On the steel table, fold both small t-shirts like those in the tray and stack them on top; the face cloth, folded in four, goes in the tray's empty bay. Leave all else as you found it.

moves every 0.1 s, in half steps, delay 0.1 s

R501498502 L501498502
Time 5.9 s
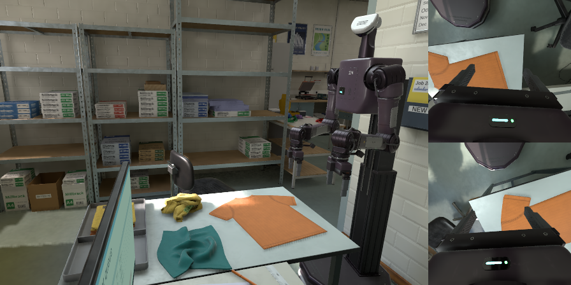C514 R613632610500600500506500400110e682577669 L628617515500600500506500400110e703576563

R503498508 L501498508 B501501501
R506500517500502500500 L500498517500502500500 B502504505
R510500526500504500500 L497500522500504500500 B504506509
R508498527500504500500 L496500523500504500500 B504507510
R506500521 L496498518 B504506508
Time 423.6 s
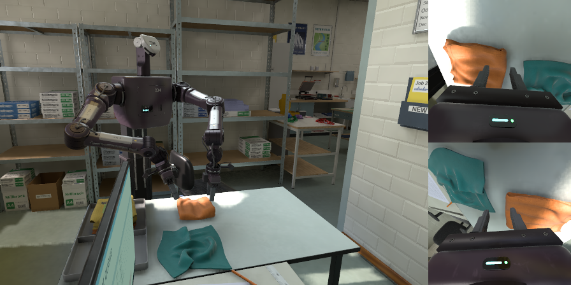C514 R458641538543586471478541589046e361560523 L496643547491600505524507403046e501542611

R499498503
hold
hold
hold
R503500501503500501497 L499500503500500500497
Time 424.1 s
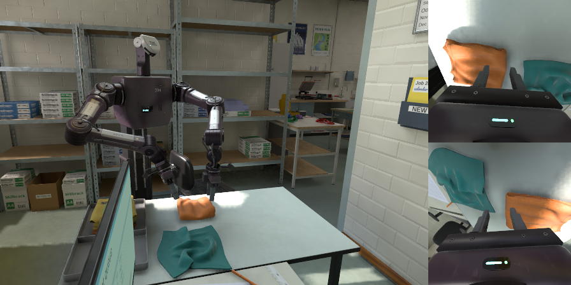C514 R458640538542586471478541589046e362560522 L496643547492600505524507403046e501542611

R507502502506500504500 L499502503
R512508504509502507500 L499504503502500499500
R517512505513502512500 L497506503
R520516503519502517500 L497510503502500499500
R523520504524502519500 L497514503
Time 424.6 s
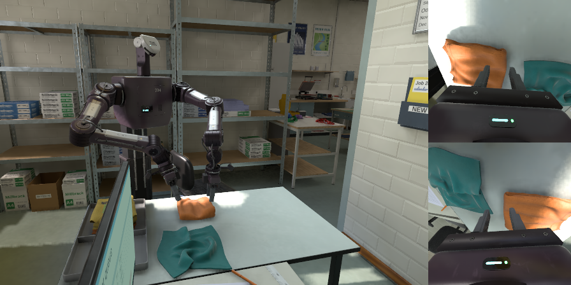C514 R461643538537590477477533591043e367561523 L496644547492599506524508403043e499543610

R519524506525502521500e564502511 L496518501502500499500
R515526507525502523500 L497522503504500499500
R509526507525502523500 L497524503
R505528507525502521500 L498526505502500499500
R502532506518502515500 L498530505
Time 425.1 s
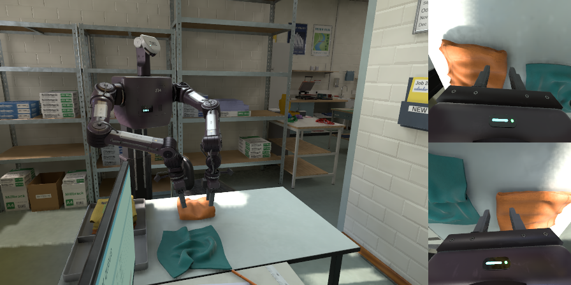C514 R466650539518598500475505597043e382563526 L495650547492599508524510403043e494547607

R499536504512502509500 L497536503
R497540503509500507500 L498540505
R497540503506500506500 L498538505
R499534503503500503500 L498534507
R499528503 L498528507
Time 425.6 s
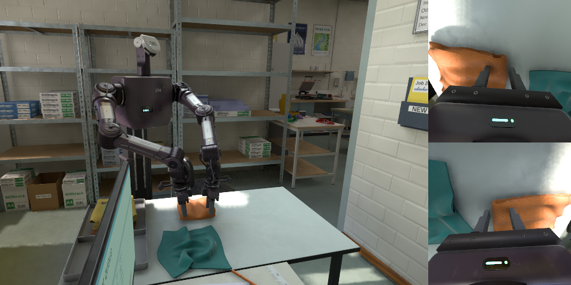C514 R466662540508599513476490597043e392566532 L495662547492599509524511404043e484555603

R497522503 L496522508
R497516503 L496514506
R499510503 L496508508
R499506503 Le493504498
L498502507
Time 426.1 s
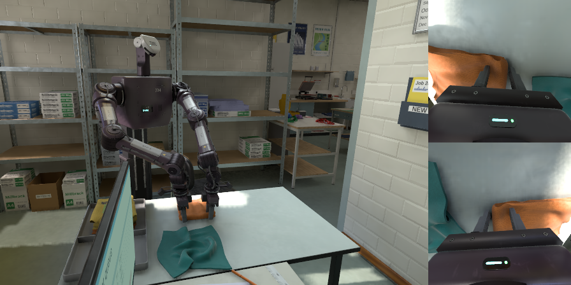C514 R466666540508599513476490597043e392568533 L495667547493599509524510403043e478559602

L498502507
R499502503
hold
hold
R499502503500500500497 L498502507500500500497
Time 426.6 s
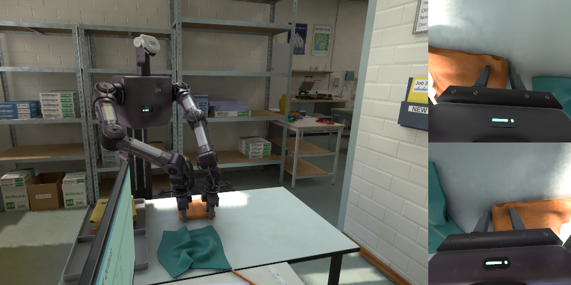C514 R466667540508599513476489597043e393568534 L495667547492599509524511404043e477559602

R499504503 L498504507e498504501
Le505502502
R498502501498500501500
hold
R498504501498500501497 L498504507497500499497
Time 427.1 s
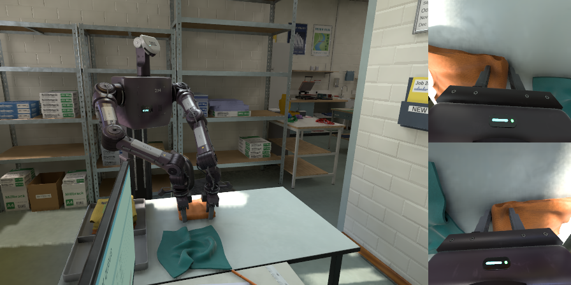C514 R466667540508599513476489596041e393568534 L495667547492599510524511404041e477559601

hold
R500504500497500499497 L498504505498500501497
hold
R497504499500502500497 L498504505500500500497
hold
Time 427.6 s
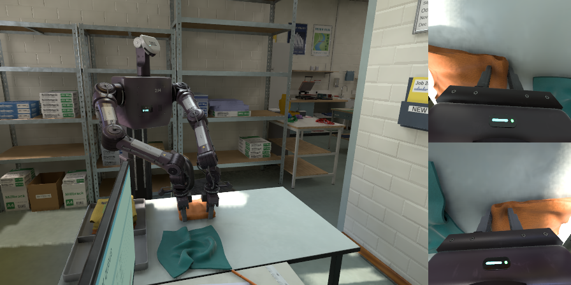C514 R466667541508599513476489597033e393568534 L495667547492599510524511404033e477559602

R499504498498500501497 L498504505498500501497
hold
R499504498497500499497 L498504505497500499497
hold
R497504499498500501497 L499504504500500500497
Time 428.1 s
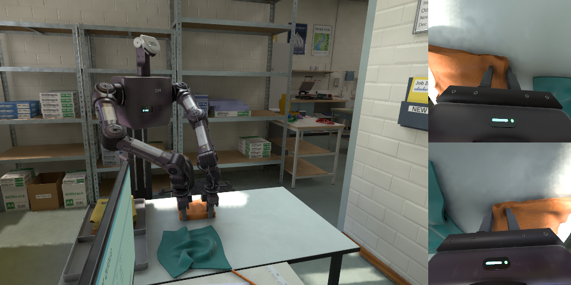C514 R466666541508599513476489596028e393568534 L495667547493599509524511404028e479559602

hold
R497504497497500499497 L497504503498500501497
hold
R497506499498500501497 L498504505498500501497
hold
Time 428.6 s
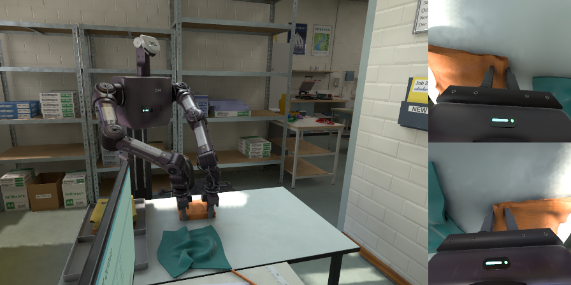C514 R466666540508599513476489596022e393568534 L495666547492599509524511404023e477559602

R497504499500500500497 L498506505499500498497
hold
R497506499498502501497
hold
R498504501498500501497
